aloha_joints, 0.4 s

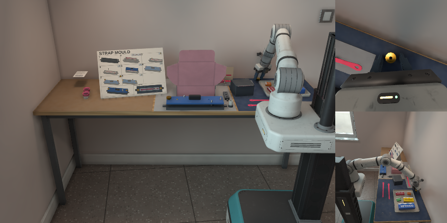R joints 97 66 61 19 37 -48, 13 -760 16, 16 -30 -94, -89 -47 0, 46. Torso joints 490. Base. Camera 535 1388 839, 5 -89 -45, -100 -5 -1
[1.690, 1.161, 1.070, 0.334, 0.648, -0.843, 0.42, 0.490, 0.000, 0.000, 0.000]

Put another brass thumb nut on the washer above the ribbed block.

[1.690, 1.161, 1.069, 0.334, 0.649, -0.843, 0.16, 0.490, 0.000, 0.000, 0.000]
